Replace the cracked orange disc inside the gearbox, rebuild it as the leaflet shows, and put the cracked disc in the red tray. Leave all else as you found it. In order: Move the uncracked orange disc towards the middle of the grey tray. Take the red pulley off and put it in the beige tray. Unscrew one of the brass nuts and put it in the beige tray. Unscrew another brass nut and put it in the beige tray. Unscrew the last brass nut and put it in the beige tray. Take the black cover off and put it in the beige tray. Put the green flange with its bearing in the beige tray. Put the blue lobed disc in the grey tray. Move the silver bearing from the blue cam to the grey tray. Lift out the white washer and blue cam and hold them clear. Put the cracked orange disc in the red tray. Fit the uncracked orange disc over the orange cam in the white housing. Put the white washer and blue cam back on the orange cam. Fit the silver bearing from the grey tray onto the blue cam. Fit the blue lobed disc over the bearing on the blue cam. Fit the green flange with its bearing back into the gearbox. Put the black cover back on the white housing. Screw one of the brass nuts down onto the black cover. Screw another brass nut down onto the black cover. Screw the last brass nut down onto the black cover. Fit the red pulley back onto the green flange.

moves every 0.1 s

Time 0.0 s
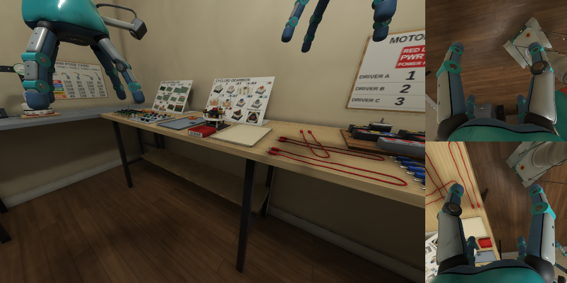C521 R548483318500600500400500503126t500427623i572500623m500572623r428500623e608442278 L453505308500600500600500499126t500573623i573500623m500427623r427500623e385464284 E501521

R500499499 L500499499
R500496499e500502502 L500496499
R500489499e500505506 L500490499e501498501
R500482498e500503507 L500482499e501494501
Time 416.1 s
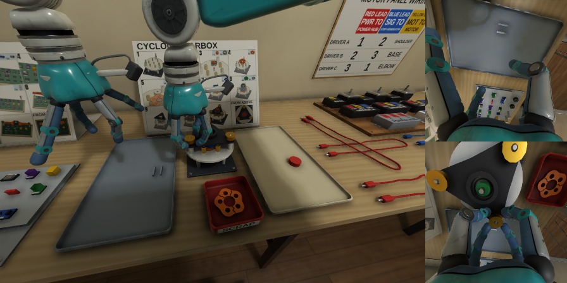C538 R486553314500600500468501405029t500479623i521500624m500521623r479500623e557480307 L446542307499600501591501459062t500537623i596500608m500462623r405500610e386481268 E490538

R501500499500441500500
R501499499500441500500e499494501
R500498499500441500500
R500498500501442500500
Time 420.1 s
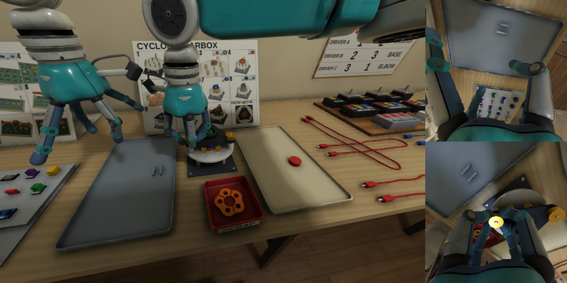C538 R486553314500600501596500529019t500484623i516500623m500516623r484500623e559493305 L446542307499600500591501459062t500537623i596500608m500462623r405500610e386481268 E490538

hold
hold
R501499499500499500500t500511495i484500492m500485492r515500492
R501499499500494500500t500504499i494500498m500495498r505500498
R501499499500476499500t500499500i501500500m500501500r499500500
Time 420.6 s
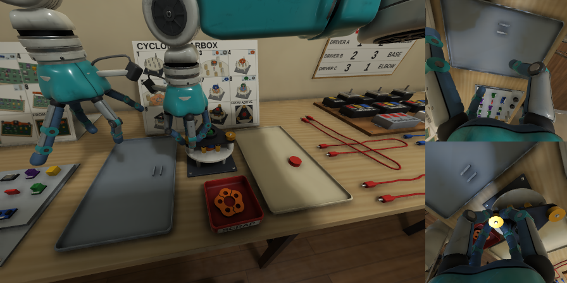C538 R487553314499600501596500528019t500483624i516500623m500516623r484500623e559493305 L446542307499600500591501459062t500537623i596500608m500462623r405500610e386481268 E490538

R500499499500457499500t500498499i502500500m500502500r498500500
R500499499500447499500t500498499i503500500m500504500r497500500e499491502
R500499499500445500500t500497500i503500500m500504500r497500500
R500498499500444500500t500498500i502500500
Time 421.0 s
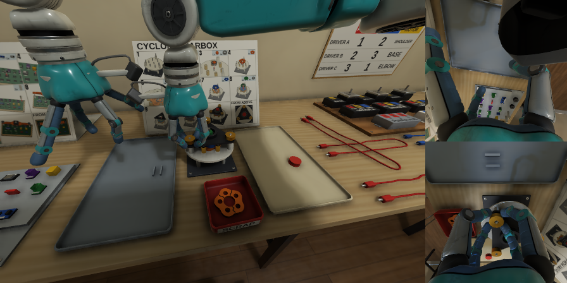C538 R487553314500600501560499580025t500480623i520500624m500519623r480500624e559490306 L446542307499600500591501459062t500537623i596500608m500462623r405500610e386481268 E490538

R501499500500445500500m500501500
R501499503501444500500r502500499e500492502
R500499507501444500500r504500498
R499500511502443500500m500491499r504500497
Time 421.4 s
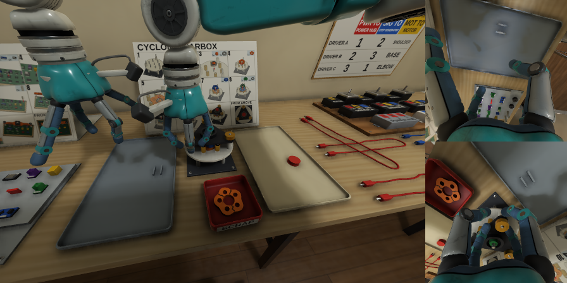C538 R487553311500600499481501598039t500479623i521500624m500531624r476500625e558487308 L446542307499600501591501459062t500537623i596500608m500462623r405500610e385482269 E490538

R497500515502442501500m500484499r504500497
R498502504500442499500m500491499r501500499e496492501
R500498498501443499500m500498500r498500501
R501498497501444500500m500501500
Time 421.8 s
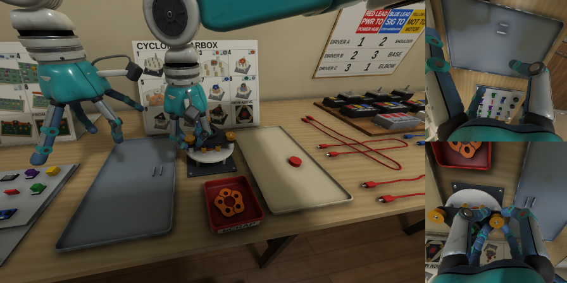C538 R487553314500600501409500541028t500478624i521500624m500520623r480500622e558484307 L446542307499600500591501459062t500537623i596500608m500462623r405500610e386481268 E490538

R500498500500444500500
R501499504501444499500
R500499509502443500500r506500500e498493501
R499500513502443500500t500502498r512500499e498492501
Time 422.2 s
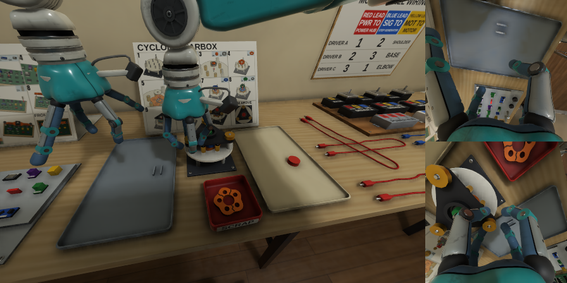C538 R487552313499600501408500461029t500478624i521500624m500521623r472500624e558482308 L446542307499600501591501459062t500537623i596500608m500462623r405500610e385482269 E490538

R499501505499441499500t500501499e498497500
R500499498500442500500r502500500e500498500
R501498496501443500500t500499501
R500498499501444500500i499500499r499500500
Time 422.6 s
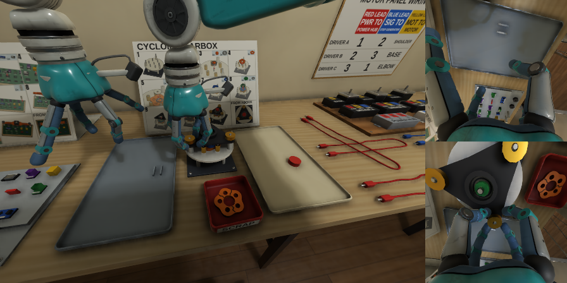C538 R486553313500600500469500405029t500479623i523500624m500521623r479500623e557481308 L446542307499600501591501459062t500537623i596500608m500462623r405500610e386481268 E490538

R500499502500444500500
R500500506501443500500i496500498e498496500
R499500511502442500500t500509498i495500497e499495500
R499501502500442499500t500504499i498500499e498497500
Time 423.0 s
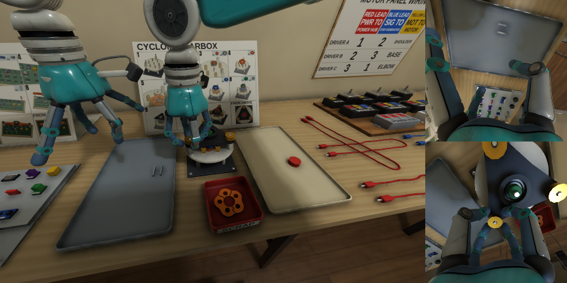C538 R486553314500600500550500414029t500478624i521500623m500521623r479500623e557479307 L446542307499600500591501459062t500537623i596500608m500462623r405500610e386481267 E490538

R501498497500447500500
R501498497500467500500i501500501
R500499499500488500500t500499500
hold
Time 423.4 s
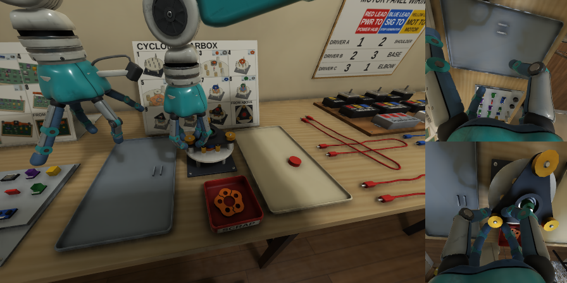C538 R487553314500600500586500449029t500479623i521500623m500521623r479500623e556479308 L446542307499600500591501459062t500537623i596500608m500462623r405500610e386481268 E490538

hold
R500499500500502500500t500505500i497500500r504500500
R500499500500507500500i496500500r505500500
R500499499500525500500t500505500i496500500
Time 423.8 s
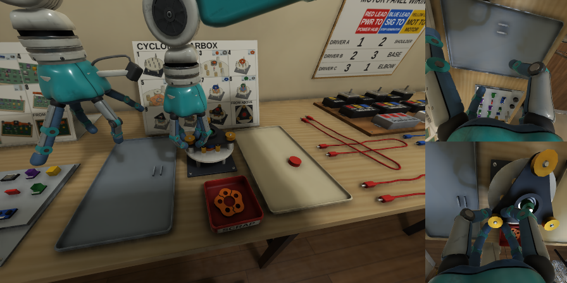C538 R486553314500600500584500445027t500481624i519500623m500522623r481500623e557479308 L446542307499600500591501459062t500537623i596500608m500462623r405500610e386481268 E490538

R500499499500543500500t500500499i496500501r501500500e501500500
R501499499501553500500t500502499i499500500m500498499r502500499
R501499499500556500500t500508496i491500496m500489496r511500495
R501499498500557501500t500515494i483500490m500481491r520500490
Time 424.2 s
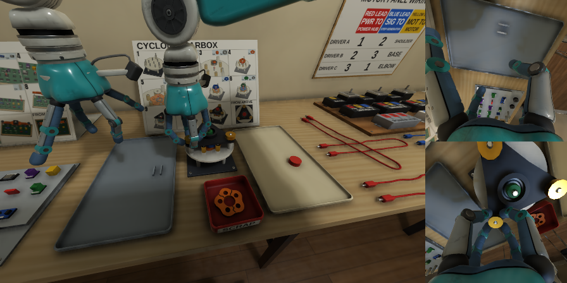C538 R486553314500600500525500403023t500483623i517500623m500519622r482500623e557479308 L446542307499600500591501459062t500537623i596500608m500462623r405500610e386481268 E490538

R501499499500557501500t500518491i477500486m500478488r525500486
R500499499500557500500t500517491r524500486e499501500
R500499499500558500500
R500499499500558500500i479500487
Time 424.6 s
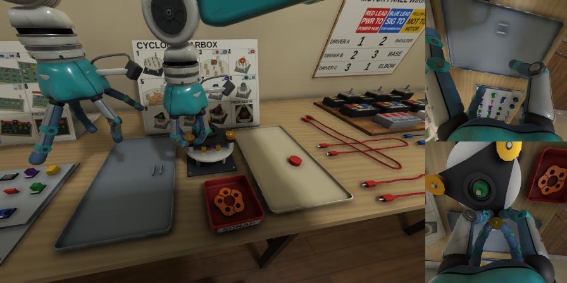C538 R486552314500600501442501418019t500484623i516500622m500517622r483500623e557480308 L446541307499600500591501459062t500537623i596500608m500462623r405500610e386481268 E490538

R501499499500557501500
R501499499500557501500
R500499499499557500500e501503499
R500499499499557500500
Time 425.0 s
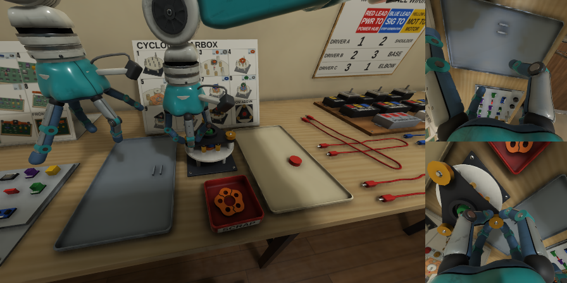C538 R486553314500600500400500491019t500485623i516500622m500517622r483500623e558483307 L446541307499600500591501459062t500537623i596500608m500462623r405500610e386481268 E490538

R501499499500557501500
R501499499500557501500
R501499500500557500500
R501499500500558500500e501505499
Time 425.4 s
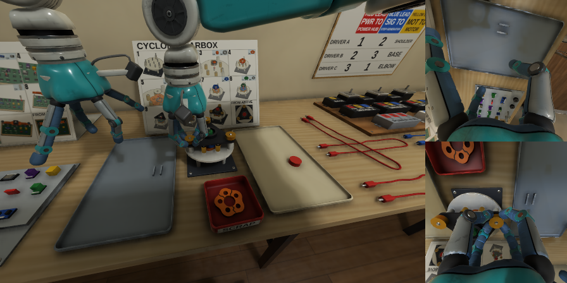C538 R486553314500600500428500569019t500485623i516500622m500517622r484500623e558485307 L446542307499600500591501459062t500537623i596500608m500462623r405500610e386481268 E490538

R501499499500557501500
R501499499500557501500
R501499500500557500500e501505499
R501499499500558500500
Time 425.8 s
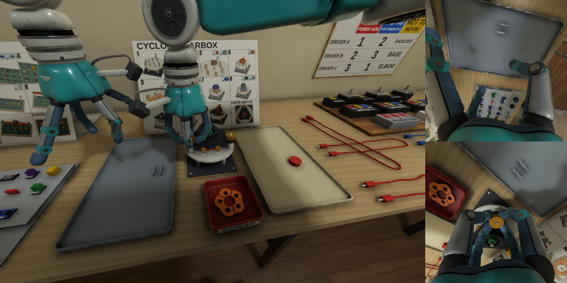C538 R486553314500600500495500600019t500485623i516500622m500517622r484500622e558488306 L446542307499600500591501459062t500537623i596500608m500462623r405500610e386481268 E490538

R501499499500557501500
R501499499500557501500m501479488r522500488
R501499499500553500500e500504499
R501499499500533500500m501480488
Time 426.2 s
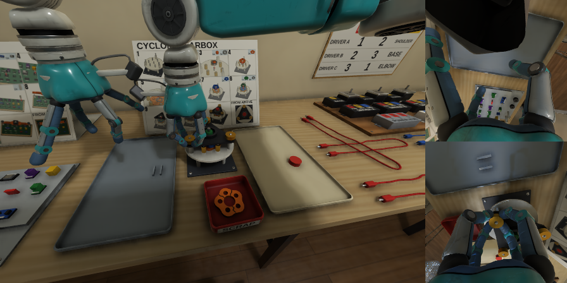C538 R486553314500600500578500562019t500484623i516500622m500516622r484500622e559491306 L446542307499600500591501459062t500537623i596500608m500462623r405500610e386481268 E490538

Rm501480488
R501498499500502500500i479500488m501480488r522500487
Rm501480488
R501498499501502500500t500517490m502480488
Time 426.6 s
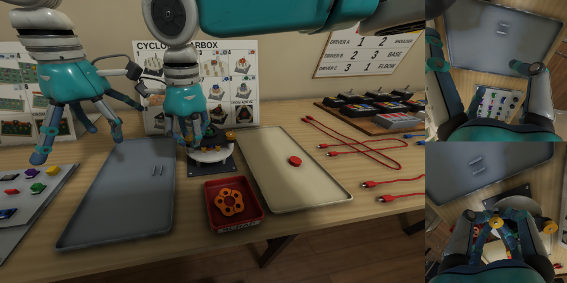C538 R486553314500600500585500553019t500484623i516500622m500516622r484500623e559491306 L446542307499600500591501459062t500537623i596500608m500462623r405500610e386481268 E490538

R501498499501513500500m502480488
R501498499500523500500m502480488
R501498499500517500500m502480488
R501498499500506500500m502480488
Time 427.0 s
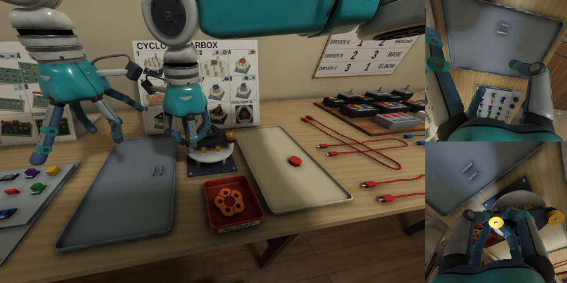C538 R486553314500600500594500534019t500484623i516500622m500516622r484500623e559492305 L446542307499600500591501459062t500537623i596500608m500462623r405500610e386481268 E490538

Rm502480488
Rm502480488
R501498499500501500500m502480488
R501498499500506500500m502480488
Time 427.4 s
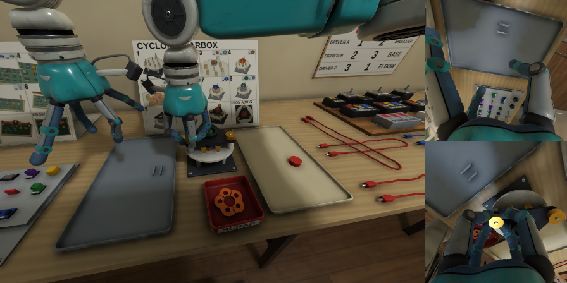C538 R486553314500600500595500531019t500484623i516500622m500516622r484500623e559492305 L446542307499600500591501459062t500537623i596500608m500462623r405500610e386481268 E490538

R501498499500510500500m502480488
R501498499500507500500m502480488
Rm502480488
Rm503480488
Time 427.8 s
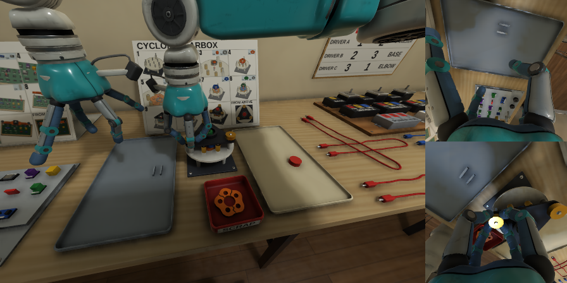C538 R486553314500600500598500521019t500484623i516500622m500516622r484500623e559493305 L446542307499600500591501459062t500537623i596500608m500462623r405500610e386481268 E490538

Rm503480488
Rt500513493i484500492m502484491r517500491
R501498499501498500500t500505498i494500498m501494498r506500498
R501498499501494500500t500499500i501500500m500501500r499500500
R501499499500478499500t500498500i502500500m500502500r498500500
